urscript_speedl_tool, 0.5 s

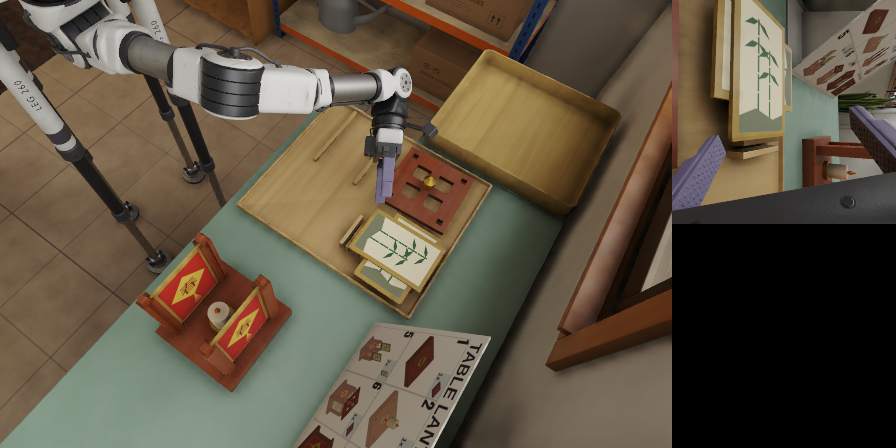R 126 777 459, -7 41 -91, -4 -91 -41, 110. Base. Camera 875, 4 89 45, 100 -4 0

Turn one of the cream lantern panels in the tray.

speedl(in_tool([-0.004, -0.012, 0.051, 0.00, -0.01, 0.00]), a=5)
rq_move(0)
set_base([0.000, 0.000, 0.000])
